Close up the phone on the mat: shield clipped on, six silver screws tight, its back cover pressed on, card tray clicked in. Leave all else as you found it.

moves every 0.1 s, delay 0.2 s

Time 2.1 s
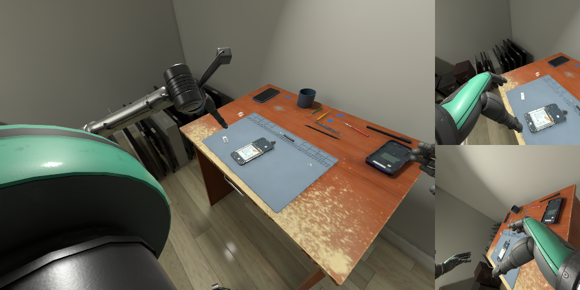C543 R585575302414505551552511585096t515488623i521606624m504606625r487607622l472604602e573603189 L487580363538588528553504415096t515512623i521394624m504394625r487393622l472396602e403562308 E545537

hold
B501502499
B503509497
B506518493
B509528490
B512536486
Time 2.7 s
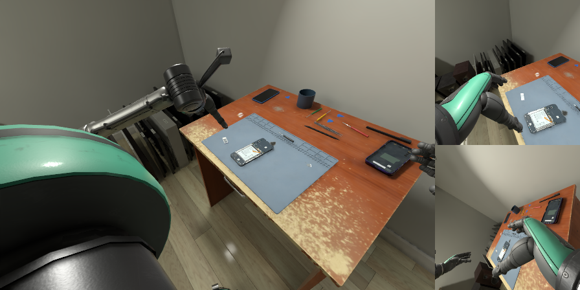C543 R585575303415505552552511585096t515488623i521606624m504606625r487607622l472604602e571603191 L487579364538588528553504415096t515512623i521394624m504394625r487393622l472396602e402562311 E545537

B514544483
B517551480
B519558478
B521563477
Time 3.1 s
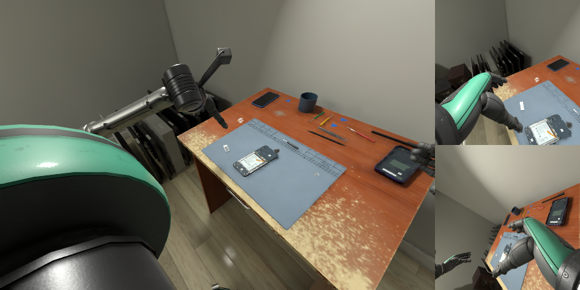C543 R583569302416505554554511583096t515488623i521606624m504606625r487607622l472604602e569597188 L487573366538588527550504414096t515512623i521394624m504394625r487393622l472396602e402556311 E545537

B522567475
B523569474
B524571473
B524571473
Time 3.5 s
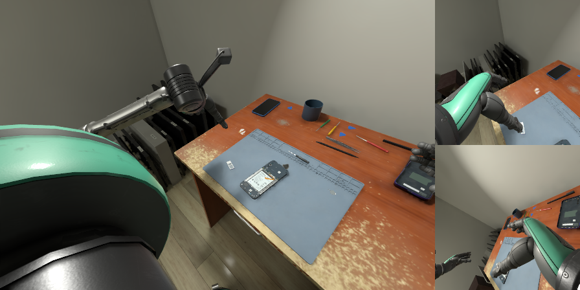C543 R585572307415505552553511584096t515488623i521606624m504606625r487607622l472604602e571600194 L488576369538588527552504415096t515512623i521394624m504394625r487393622l472396602e403559315 E545537

B524570473
B523567474
B522564475
L501499499 B520560477
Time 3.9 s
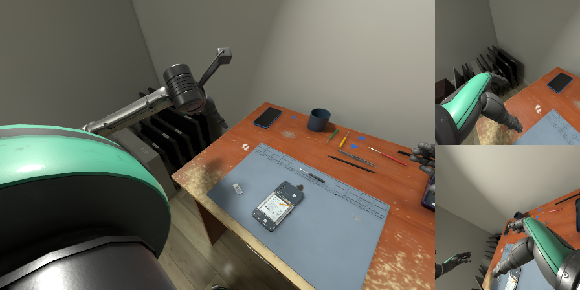C543 R583573306415505553553511584096t515488623i521606624m504606625r487607622l472604602e569601193 L486578368538588527552504414096t515512623i521394624m504394625r487393622l472396602e401560314 E545537

B518554479
B515547483
B512539485
B510531488
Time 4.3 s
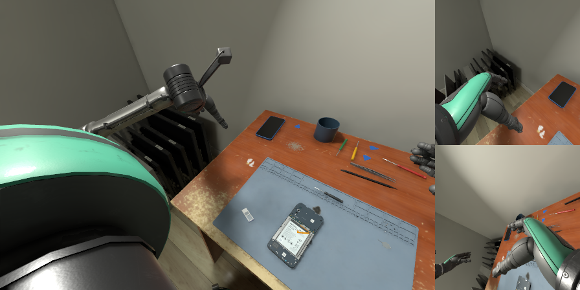C543 R585570305415505553553511584096t515488623i521606624m504606625r487607622l472604602e571597192 L487575367538588527552504415096t515512623i521394624m504394625r487393622l472396602e403557313 E545537

B507522491
B504512496
hold
hold
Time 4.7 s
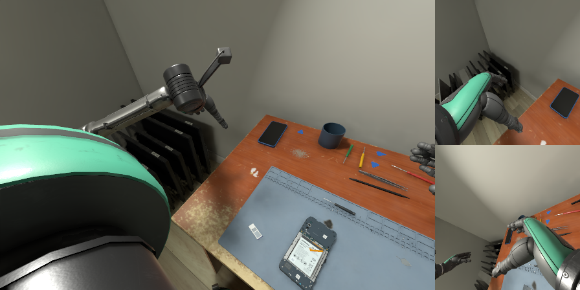C543 R584571302415505552552511584096t515488623i521606624m504606625r487607622l472604602e571598188 L487576363538588527552504415096t515512623i521394624m504394625r487393622l472396602e403558308 E545537

hold
hold
hold
hold
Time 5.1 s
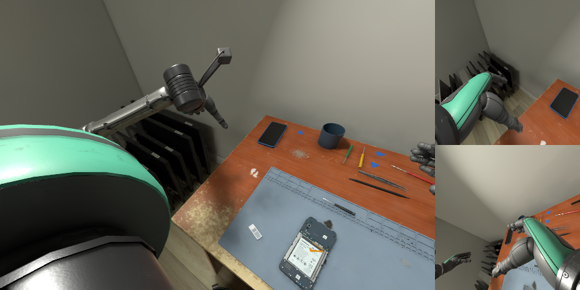C543 R587571302415505552552511584096t515488623i521606624m504606625r487607622l472604602e574599189 L490576363538588527552504415096t515512623i521394624m504394625r487393622l472396602e405558309 E545537

hold
hold
E493501
E472505
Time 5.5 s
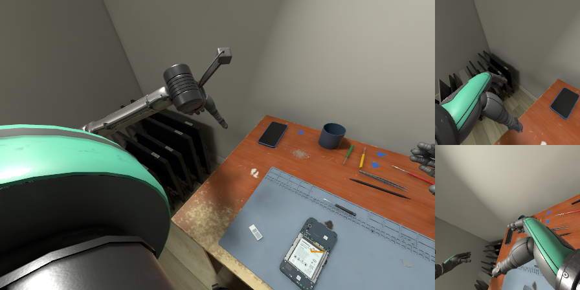C543 R585571301415505552552511585096t515488623i521606624m504606625r487607622l472604602e571598188 L487575362538588527552504415096t515512623i521394624m504394625r487393622l472396602e403558308 E545537

E439510
E404516
E379519
E370521
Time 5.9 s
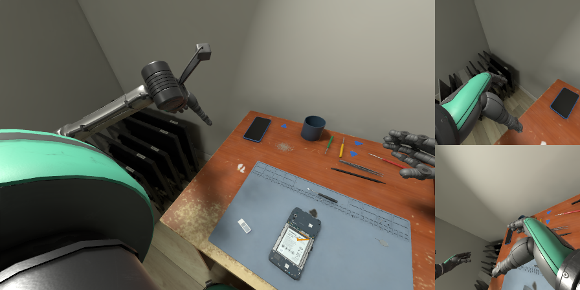C544 R581571308411505545545511589096t515488623i521606624m504606625r487607622l472604602e577599195 L479575361535588530559504420096t515512623i521394624m504394625r487393622l472396602e399558300 E534538

E380519
E407515
hold
hold
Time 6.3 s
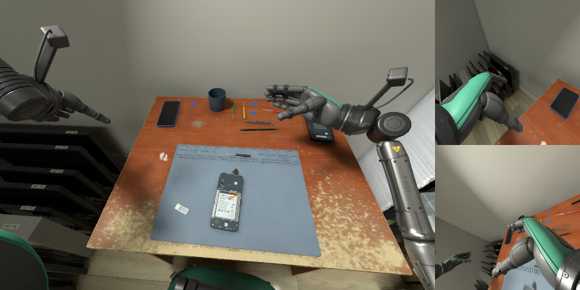C551 R530569340400505497497511599096t515488623i521606624m504606625r487607622l472604602e581597239 L415574338517588544591504458096t515512623i521394624m504394625r487393622l472396602e374556246 E503543

hold
hold
hold
hold
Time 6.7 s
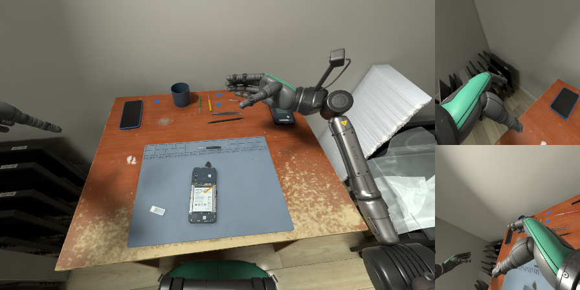C553 R511569342403505478479511597096t515488623i521606624m504606625r487607622l472604602e580597251 L399573318508588546597504475096t515512623i521394624m504394625r487393622l472396602e376556220 E500544

hold
B498500500
B488502500
B473503500
B461505500
B459505501
B469504501
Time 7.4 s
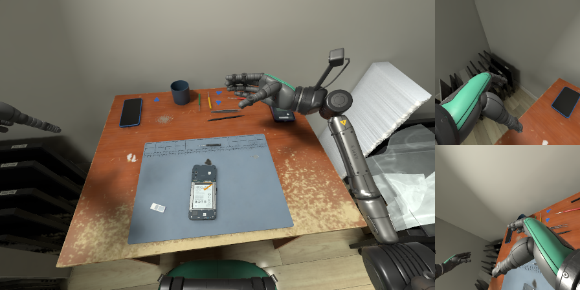C554 R513569336403505478478512597096t515488623i521606624m504606625r487607622l472604602e582596242 L401573311508589545597504476096t515512623i521394624m504394625r487393622l472396602e378555210 E500544

hold
hold
hold
hold
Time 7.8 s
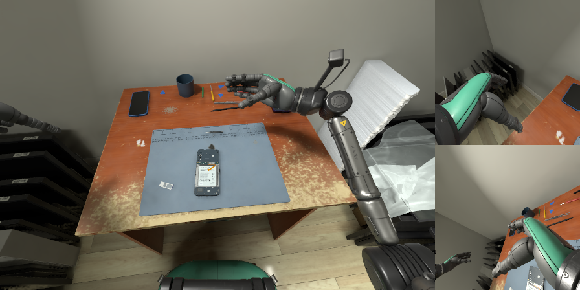C552 R511564345403505478479510597096t515488623i521606624m504606625r487607622l472604602e581592257 L399569321508588547597504476096t515512623i521394624m504394625r487393622l472396602e376552225 E500544

hold
hold
hold
hold
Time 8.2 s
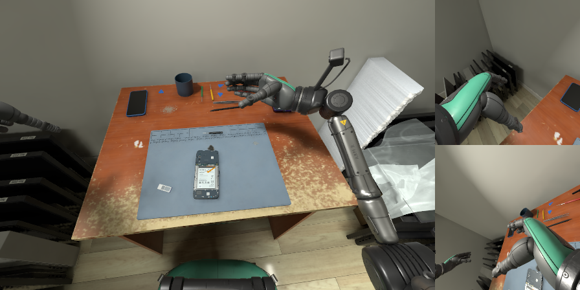C553 R510569341403505477478511597096t515488623i521606624m504606625r487607622l472604602e580597251 L398574316508588546597504476096t515512623i521394624m504394625r487393622l472396602e376556218 E500544

hold
hold
Rt501502501i500498501m500497500r500498500l500498501
Rt500518501m500483500r500488501l501486507
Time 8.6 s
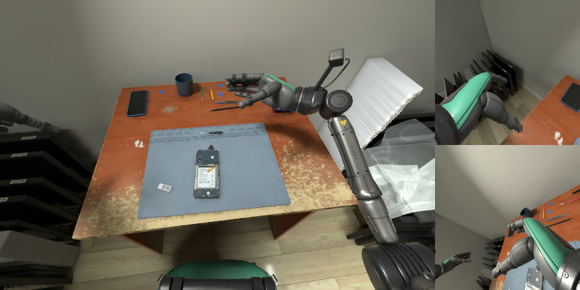C552 R513563341403505478479511597096t515488623i521606624m504606625r487607622l472604602e581591250 L400568317508588546597504475096t515512623i521394624m504394625r487393622l472396602e377550219 E500544

Rt499528502i501484504m500478501r499478503l497484507
Rt500544500i502478504m499484503r497478502l496480507
Rt501541496i502477503m500479496r498478500l497480505
Rt503535494i500477500m500479495r500478497l500480502
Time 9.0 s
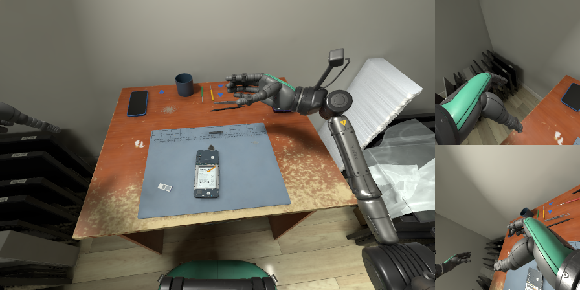C552 R513563341403505478479511597068t515509625i522596627m504588626r487590624l471589609e582591251 L400568317508588546597504475096t515512623i521394624m504394625r487393622l472396602e377550219 E500544

Ri499478498m500479494r502479496l503481500
Ri498478496m500484496r502480494l506482498
Ri498479494m501485496r503481492l505488498
Rt500501500i499484494m501486495r503482490l502495499
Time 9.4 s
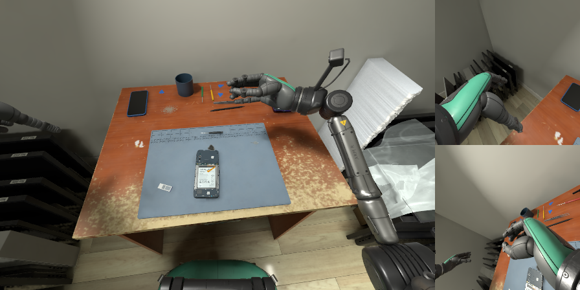C552 R513563341403505478479511597000t517549620i522566628m504564621r486563621l472560613e582591250 L400568317508588546597504475096t515512623i521394624m504394625r487393622l472396602e377550219 E500544

Ri499487494m501486494r502483489
Rr502485487l499500500
Ri499489494r502486486l500499499
Ri499488494r502488486l501498499
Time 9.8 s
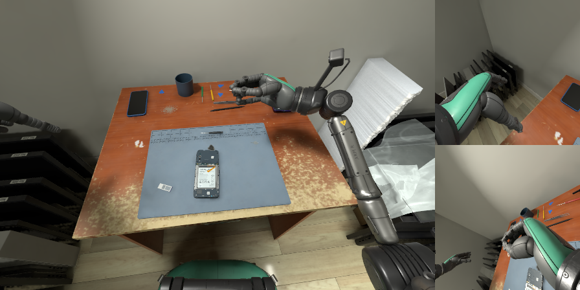C552 R513563341403505478479511597000t516547621i521555624m505547616r490537606l476551611e582591250 L400568317508588546597504475096t515512623i521394624m504394625r487393622l472396602e377550219 E500544

R498497499499500502500r501492488l502496498
R494491499497499505500i498488493r500497491l503494497e500499502
R489485498495498509500r500499493e501498503
R486479497492497513500i499487493r500500494l502496497e502497505
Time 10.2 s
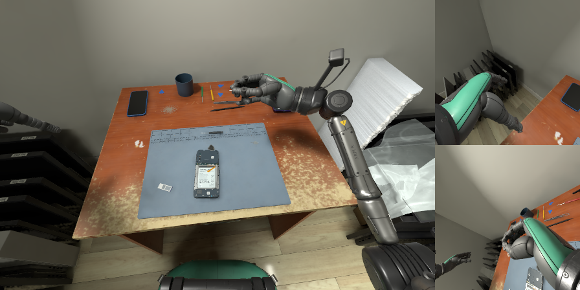C552 R512562341403502478478512597000t516546622i521555624m505546616r492525590l478546608e581591251 L400568317508588546597504475096t515512623i521394624m504394625r487393622l472396602e377550219 E500544

R484475495489496517500i500486492r500501494l501496497e501498505
R482470495485495521500r500501494l501496497e501497506
R481466495481494524500i499487493r500502494l502496496e501497508
R481464496477492526500r500502494l502497496e501496509
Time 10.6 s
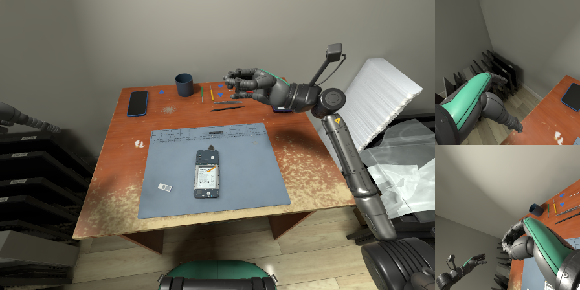C552 R506553339405481474471519594000t516546622i521554623m505546615r492526582l479541605e582590253 L400568317508588546597504475096t515512623i521394624m504394625r487393622l472396602e377550219 E500544

R482466498472490528500r500502494l502497496e501495509
R483468501467489530500r500502495l502497495e501494510
R483474504462487530500r499503495l502497495e502494510
R483482507457485529500r499503495l501497495e502494511
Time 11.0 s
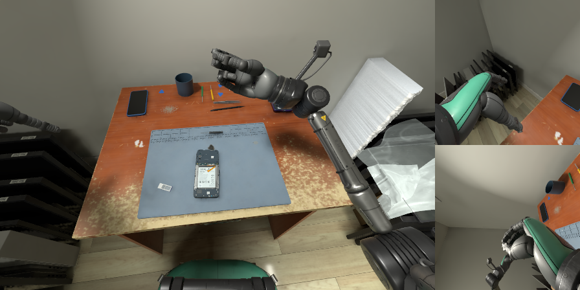C552 R499535338427435481447537576000t516546622i522554623m505545615r492529574l482536599e582588257 L400568317508588546597504475096t515512623i521394624m504394625r487393622l472396602e377550219 E500544

R482492512452484529500r499503495l501497495e502492511
R480505515448484527500r500502497l501497494e503492511
R478518518444484525500l502497494e503491511
R477531518441485523500l501498494e504490512
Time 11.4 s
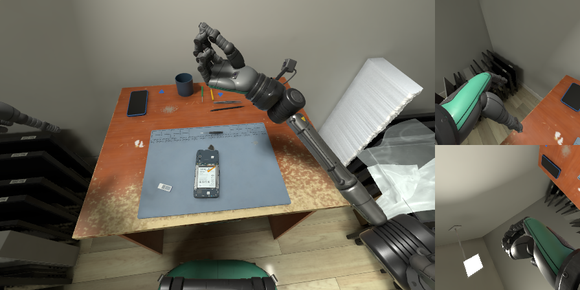C552 R493530343456411514420546539000t516546622i522554623m505545615r491532568l482533594e583585261 L400568317508588546597504475096t515512623i521394624m504394625r487393622l472396602e377550219 E500544

R476543517438486521500l502498494
R477554514437489517500l502499494
R480560511437492514500l502499494
R486562507439496511500l502499494e506484517
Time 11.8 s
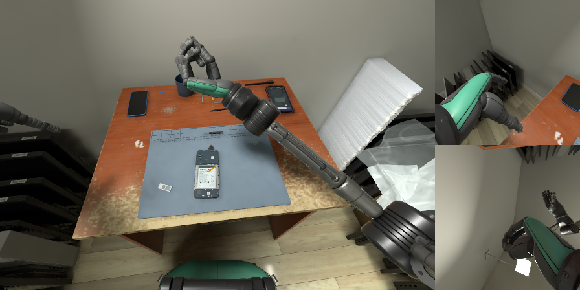C552 R484549354472446580405525483000t516546622i522554623m505545615r491533566l482530586e584581266 L400568317508588546597504475096t515512623i521394624m504394625r487393622l472396602e377550219 E500544

R491561502441500508500l501499494e505483516
R497557497443502505500l501500494e505481517
R503549492446504503500l501500494e506478517
R508543488450506501500l502501494e505479517
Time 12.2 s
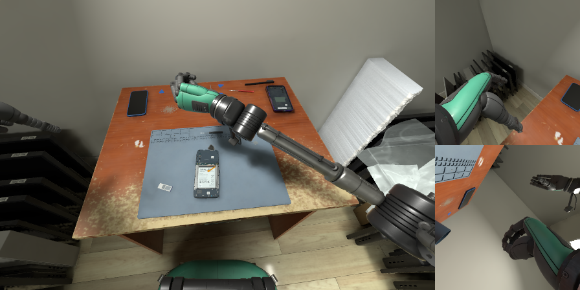C552 R480576356474519595404493474000t516546622i522554623m505545615r491533567l482529579e586575272 L400568317508588546597504475096t515512623i521394624m504394625r487393622l472396602e377550219 E500544

R510535484453507499500l501501494e504479516
R512529481457507497500l501501495e504479514
R513521478460507497500l501501495e503480513
R514514477464507496500l501502495e503481511
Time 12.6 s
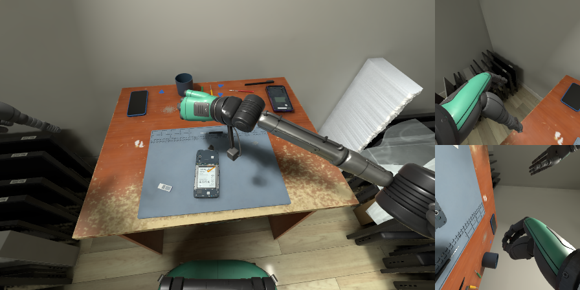C552 R483592350481569570402482490000t516546622i522554622m505545615r491533567l482530573e588567278 L400568317508588546597504475096t515512623i521394624m504394625r487393622l472396602e377550219 E500544

R513509476467507496500l501502495e502483509
R512505478472506496500l500502495e502484508
R511503479476505496500l500502495e502487507
R509500482480504496500l500502496e501489506
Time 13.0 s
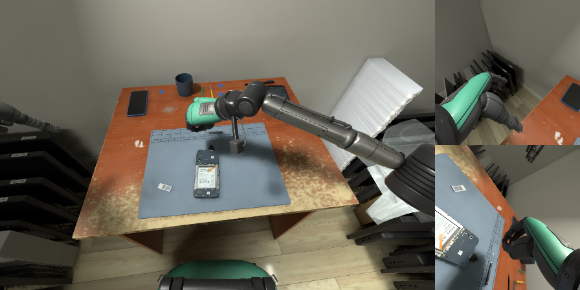C552 R489599339490595531401487508000t516546622i522554622m505545615r491533567l481532567e589560282 L400568317508588546597504475096t515512623i521394624m504394625r487393622l472396602e377550219 E500544

R507498485484503497500e500491504
R505497489488502498500e500493503
R504498493492501498500
R502499497496501499500
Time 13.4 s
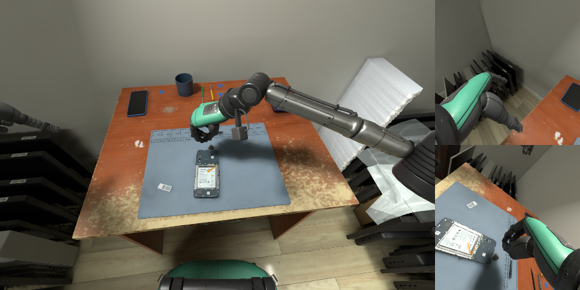C552 R493600331496600506401495516000t516546622i522554622m505545615r491533567l480533562e590556283 L400568317508588546597504475096t515512623i521394624m504394625r487393622l472396602e377550219 E500544

R500500499
hold
hold
hold
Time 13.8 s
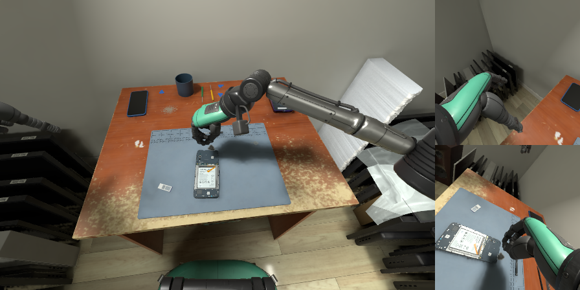C552 R494600330497600500402497517000t516546622i522554622m505545615r491533567l480534562e590556284 L400568317508588546597504475096t515512623i521394624m504394625r487393622l472396602e377550219 E500544

R500503500
R500507499
R501513498
R501517498
R501519498
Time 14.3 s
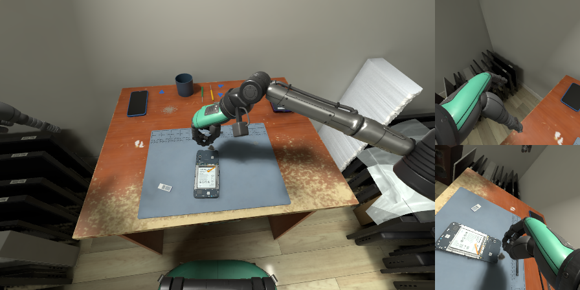C552 R494601330497600500402497517000t516546622i522554622m505545615r491533567l480534562e590557283 L400568317508588546597504475096t515512623i521394624m504394625r487393622l472396602e377550219 E500544

R501519498
R501517497
R501515498
R501511499
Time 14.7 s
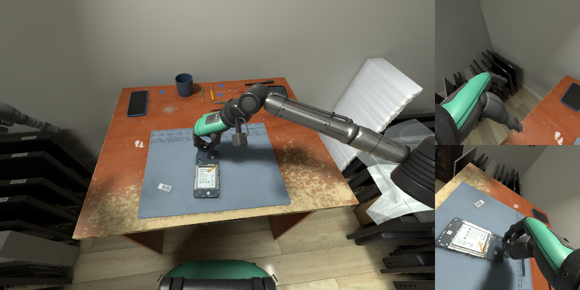C552 R494610329497600500402497517000t516546622i522554622m505545615r491533567l480534562e590560282 L400568317508588546597504475096t515512623i521394624m504394625r487393622l472396602e377550219 E500544

R500507499
R500504500
hold
R500501500500499500500
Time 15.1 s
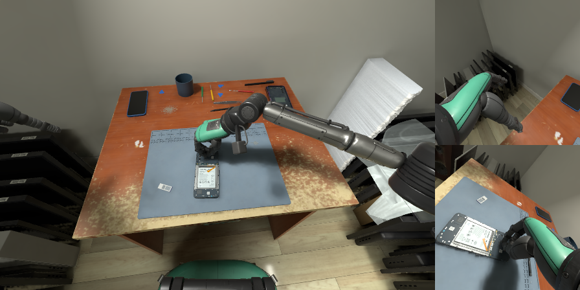C552 R494613328497600501402497517000t516546622i522554622m505545615r491533567l480534562e590561281 L400568317508588546597504475096t515512623i521394624m504394625r487393622l472396602e377550219 E500544

hold
hold
hold
R500500500
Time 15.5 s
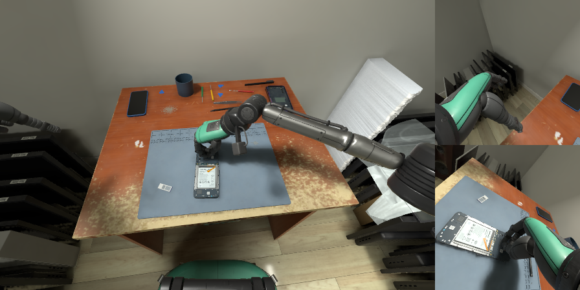C552 R494614328497600500401497516000t516546622i522554622m505545615r491533567l480534562e589561281 L400568317508588546597504475096t515512623i521394624m504394625r487393622l472396602e377550219 E500544

R500501500
hold
R500501500
R500501500
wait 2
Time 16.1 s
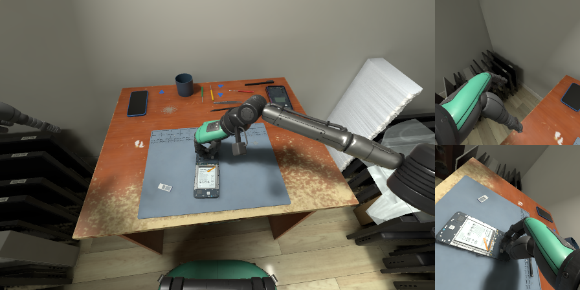C552 R494614328497600500401497516000t516546622i522554622m505545615r491533567l480534562e589562281 L400568317508588546597504475096t515512623i521394624m504394625r487393622l472396602e377550219 E500544

hold
hold
hold
R501501500
Rm500498499
R500502500
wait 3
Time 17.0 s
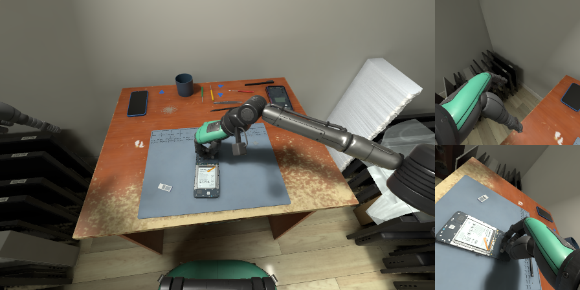C552 R494614328497600501401497516000t516546622i522554622m504545615r491533567l480534562e589562281 L400568317508588546597504475096t515512623i521394624m504394625r487393622l472396602e377550219 E500544

R500501499
hold
R500501498
R500501497
R500501496500499500500
R500501495
R500501495500499500500
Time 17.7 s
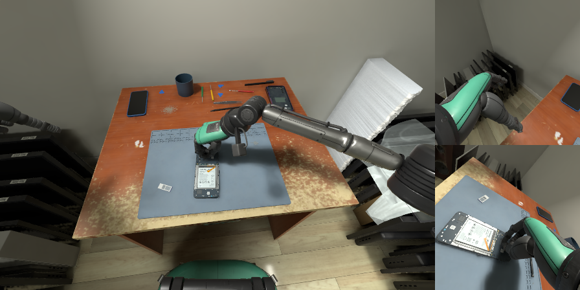C552 R494614328497600501401497516000t516546622i522554622m504545615r491533567l480534562e590562281 L400568317508588546597504475096t515512623i521394624m504394625r487393622l472396602e377550219 E500544

R500501496500499500500
R500501497
R500501497
hold
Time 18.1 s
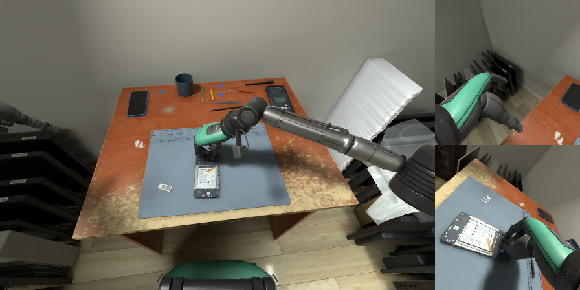C552 R494614326497600501401497515000t516546622i522554622m504545615r491533567l480534562e590562280 L400568317508588546597504475096t515512623i521394624m504394625r487393622l472396602e377550219 E500544

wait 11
R499501500
hold
R499501501500499500500
R499501501
R499501501
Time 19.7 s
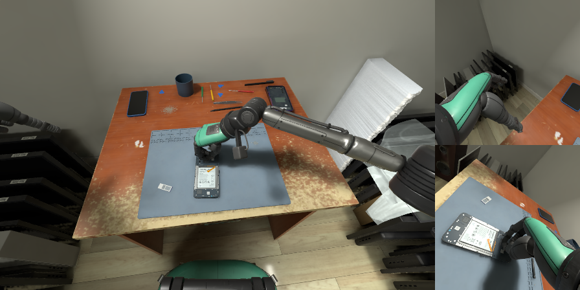C552 R494614326497600501401497514000t516546622i522554622m504545615r491533567l480534562e590562280 L400568317508588546597504475096t515512623i521394624m504394625r487393622l472396602e377550219 E500544

R499501501
R499501501
hold
hold
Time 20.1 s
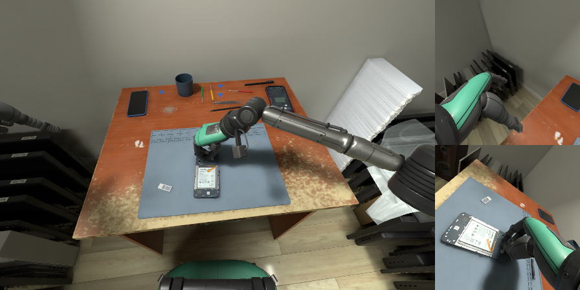C552 R494614327497600501401497514000t516546622i522554622m504545615r491533567l480534562e589562281 L400568317508588546597504475096t515512623i521394624m504394625r487393622l472396602e377550219 E500544

hold
R500502500
R500503500
R500505500
R500507500
R500509500t502508497
R500511500t503512495
R500513500t504517493
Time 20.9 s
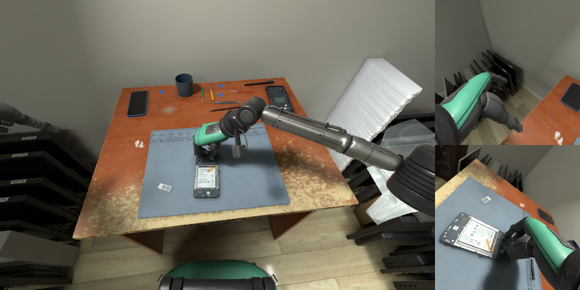C552 R493615327497600501401496514000t516546622i522554622m504545615r491533567l480534562e589562281 L400568317508588546597504475096t515512623i521394624m504394625r487393622l472396602e377550220 E500544

R500515499t505520491
R499517499t506523489
R499518499t506524488
R498520499499500499500t506524488
